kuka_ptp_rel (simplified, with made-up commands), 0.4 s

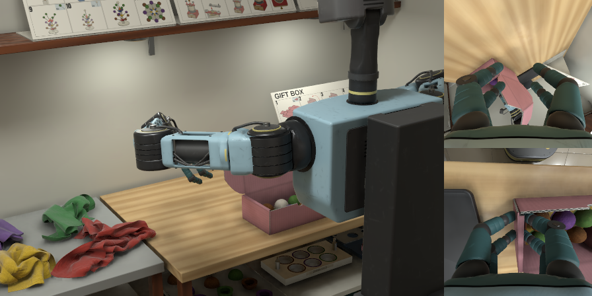R joints 92 57 -113 113 -93 64 145, 425 -198 58, 0 13 -99, -1 99 13, 3, tips 18 -9 130, 19 10 130, -19 10 130, -19 -9 130. L joints 84 40 -93 71 -55 57 -12, 599 112 155, 12 -67 -74, 84 -33 44, 45, tips 18 31 131, 19 -31 131, -19 -31 131, -19 31 131. Torso joints 738. Base. Camera -971 953 827, 82 -47 -32, -51 -86 -3

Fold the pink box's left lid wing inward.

R: GRIP(0.0)
L: PTP_REL {A1 -0.03, A2 -0.10, A3 0.02, A4 -0.09, A5 -0.04, A6 -0.01, A7 0.02}
L: GRIP(45.4)
